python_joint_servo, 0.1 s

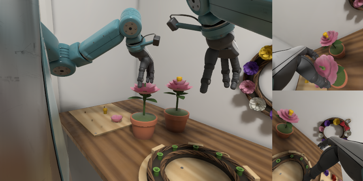R joints 70 11 -63 98 30 -101 66, 519 -9 245, 0 0 -100, 100 0 0, 96, tips 15 -12 123, 21 106 124, 4 106 125. L joints 47 37 -39 117 22 -111 70, 494 259 212, 0 0 -100, -85 -52 0, 89, tips 15 5 124, 24 -99 126, 7 -99 125. Torso joints 366. Base. Camera 109 -232 327, 56 80 -23, 82 -57 3
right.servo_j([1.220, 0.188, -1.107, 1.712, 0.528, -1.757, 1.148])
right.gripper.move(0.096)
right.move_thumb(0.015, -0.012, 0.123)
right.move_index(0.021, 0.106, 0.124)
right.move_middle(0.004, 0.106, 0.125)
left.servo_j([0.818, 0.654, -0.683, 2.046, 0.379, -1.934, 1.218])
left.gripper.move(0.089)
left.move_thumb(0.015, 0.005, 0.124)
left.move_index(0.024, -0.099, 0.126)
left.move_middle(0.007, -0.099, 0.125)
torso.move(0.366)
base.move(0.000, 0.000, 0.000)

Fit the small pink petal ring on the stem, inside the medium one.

right.servo_j([1.221, 0.186, -1.107, 1.711, 0.527, -1.759, 1.149])
left.servo_j([0.831, 0.699, -0.628, 2.084, 0.442, -1.950, 1.173])
left.gripper.move(0.076)
left.move_thumb(0.015, -0.001, 0.125)
left.move_index(0.024, -0.098, 0.126)
left.move_middle(0.007, -0.096, 0.125)
